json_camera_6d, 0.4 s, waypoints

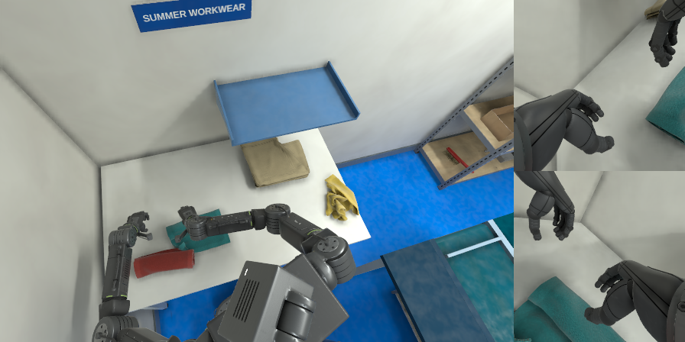R -309 210 1140, -23 44 87, -49 -82 29, 36, tips 13 15 104, 17 63 105, 3 64 105, -11 64 102, -23 66 91. L -466 224 1124, 0 44 90, 13 89 -43, 35, tips 13 -16 104, 17 -63 105, 3 -63 105, -10 -64 102, -23 -66 92. Base. Camera 1214, 6 -47 -88
{"right": {"position": [-0.309, 0.210, 1.140], "rotation": [-0.844, 0.358, -0.400, -0.487, -0.824, 0.290], "gripper": 0.036, "thumb": [0.013, 0.015, 0.104], "index": [0.017, 0.063, 0.105], "middle": [0.003, 0.064, 0.105], "ring": [-0.011, 0.064, 0.102], "little": [-0.023, 0.066, 0.091]}, "left": {"position": [-0.466, 0.224, 1.124], "rotation": [0.991, -0.119, 0.062, 0.134, 0.892, -0.431], "gripper": 0.035, "thumb": [0.013, -0.016, 0.104], "index": [0.017, -0.063, 0.105], "middle": [0.003, -0.063, 0.105], "ring": [-0.010, -0.064, 0.102], "little": [-0.023, -0.066, 0.092]}, "base": [0.000, 0.000, 0.000]}

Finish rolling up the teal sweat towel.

{"right": {"position": [-0.308, 0.213, 1.136], "rotation": [-0.843, 0.359, -0.400, -0.486, -0.827, 0.284], "gripper": 0.036, "thumb": [0.012, 0.015, 0.104], "index": [0.018, 0.064, 0.106], "middle": [0.003, 0.064, 0.105], "ring": [-0.011, 0.063, 0.102], "little": [-0.023, 0.066, 0.091]}, "left": {"position": [-0.465, 0.226, 1.120], "rotation": [0.991, -0.117, 0.065, 0.133, 0.895, -0.425], "gripper": 0.035, "thumb": [0.012, -0.016, 0.104], "index": [0.017, -0.063, 0.105], "middle": [0.003, -0.063, 0.105], "ring": [-0.010, -0.063, 0.102], "little": [-0.023, -0.066, 0.092]}, "base": [-0.002, 0.000, 0.002]}
